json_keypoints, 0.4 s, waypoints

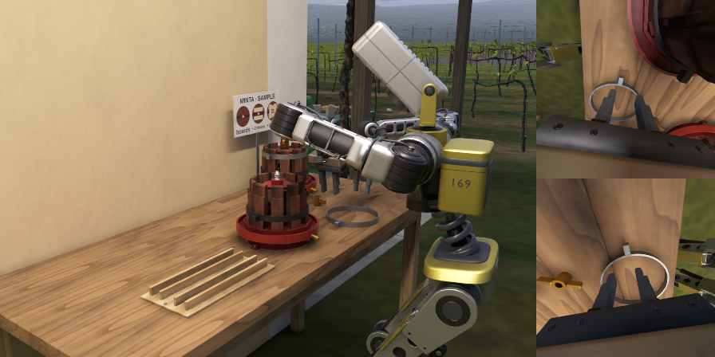R 305 -315 85, 3 15 -99, -99 15 -1, 34. L 342 -98 136, -3 -20 -98, 99 -17 1, 34. Base. Camera -215 1405 598, 44 -86 -26, -89 -46 -1
{"right": {"points": [301.4, -333.1, 203.6, 331.5, -319.1, 85.2, 278.6, -310.8, 84.8]}, "left": {"points": [345.6, -74.2, 253.6, 368.8, -102.1, 136.1, 316.0, -93.2, 135.8]}, "base": [0.0, 0.0, 0.000]}

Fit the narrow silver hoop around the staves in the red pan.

{"right": {"points": [289.3, -354.7, 170.7, 319.5, -340.6, 52.4, 266.6, -332.0, 52.0]}, "left": {"points": [328.1, -111.7, 170.7, 351.6, -135.0, 52.3, 298.7, -126.1, 52.1]}, "base": [-0.1, 0.0, 0.000]}
